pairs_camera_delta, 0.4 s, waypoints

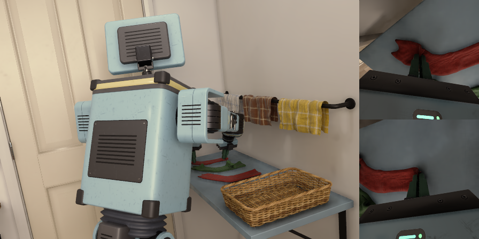R 263 218 1685, -8 87 49, 93 -11 35, 4. L 81 242 1695, 15 96 23, 90 -3 -44, 4. Base. Camera 1352, -13 -98 -17

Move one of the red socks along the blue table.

R: position x=-14 y=-71 z=-62 rotation rx=-0.1 ry=+1.2 rz=-2.1 grip=+2 | L: position x=-14 y=-73 z=-62 rotation rx=+0.1 ry=+0.1 rz=-0.2 grip=+2 | base forward=+0 left=+0 turn_left=+0.0
